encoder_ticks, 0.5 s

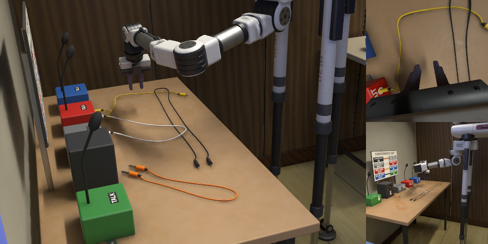R joints -27 79 90 107 -82 -80 13, 668 -273 96, -1 -24 -97, -100 4 0, 30. Torso joints 648. Base. Camera 983 1431 703, -25 -88 -41, -95 30 -5
1743,2944,3070,3264,1112,1140,2192,30,648,0,0,2048

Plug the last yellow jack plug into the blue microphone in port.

1808,2943,3072,3268,1003,1069,2716,30,648,0,0,2048
